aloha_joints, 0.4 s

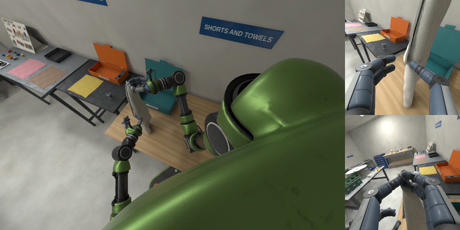R joints 15 9 121 98 -95 51, 558 -109 506, 70 71 -9, 69 -71 -17, 0, tips 0 -7 142, 12 7 144, -12 5 144. L joints -28 -16 121 46 -37 55, 513 -27 305, 93 -23 -28, -24 -97 0, 30, tips 0 24 145, 12 -23 146, -12 -23 146. Torso joints 746. Base. Head -35 60. Camera 87 -39 935, 41 -29 -87, -57 -82 0
[-0.492, -0.284, 2.109, 0.802, -0.654, 0.961, 0.23, 0.000, 0.024, 0.145, 0.012, -0.023, 0.146, -0.012, -0.023, 0.146, 0.255, 0.149, 2.118, 1.707, -1.662, 0.895, 0.00, 0.000, -0.007, 0.142, 0.012, 0.007, 0.144, -0.012, 0.005, 0.144, 0.746, 0.000, 0.000, 0.000, -0.609, 1.047]

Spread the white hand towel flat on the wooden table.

[-0.471, -0.214, 2.033, 0.830, -0.664, 0.930, 0.24, 0.000, 0.025, 0.146, 0.012, -0.022, 0.146, -0.012, -0.022, 0.146, 0.255, 0.149, 2.118, 1.707, -1.662, 0.895, 0.00, 0.000, 0.013, 0.130, 0.012, -0.009, 0.136, -0.012, -0.010, 0.136, 0.746, 0.000, 0.000, 0.000, -0.608, 1.047]
